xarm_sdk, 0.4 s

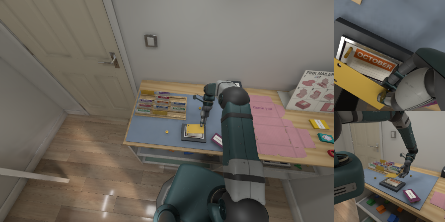R 445 169 103, -97 -14 -19, 22 -21 -95, 0, tips 16 40 124, 21 51 125, 5 52 125. Base. Head 26 57. Camera 3 204 875, 48 24 -84, 44 -90 0
arm.set_servo_cartesian([444.8, 168.9, 103.2, -101.2, 13.4, 95.6])
arm.set_gripper_position(0)
arm.move_thumb(15.7, 39.9, 123.6)
arm.move_index(21.2, 50.9, 124.9)
arm.move_middle(4.6, 51.7, 125.0)
base.move(0.0, 0.0, 0.0)
head.move(26.1, 57.3)

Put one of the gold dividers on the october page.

arm.set_servo_cartesian([446.8, 167.9, 95.3, -101.7, 13.3, 95.5])
arm.move_thumb(17.4, 55.5, 117.4)
arm.move_index(20.0, 40.9, 120.6)
arm.move_middle(4.9, 46.0, 122.0)
base.move(-0.1, 0.0, 0.0)
head.move(26.0, 57.3)
